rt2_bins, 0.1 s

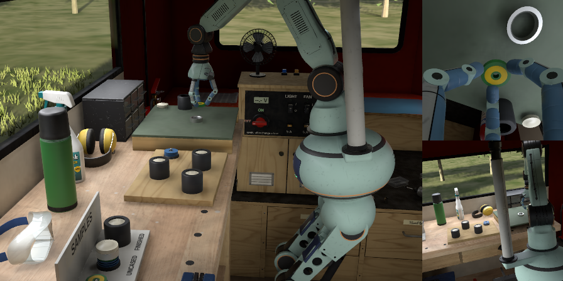R 417 -147 116, 0 0 -100, 100 -1 0, 33, tips 0 -22 146, 25 14 146, -20 12 146. Base. Camera 184 1693 609, 10 -94 -33, -99 -11 0

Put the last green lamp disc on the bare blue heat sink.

0 131 145 133 128 128 128 222 128 128 128 128 128 128 128 128 128 128 128 128
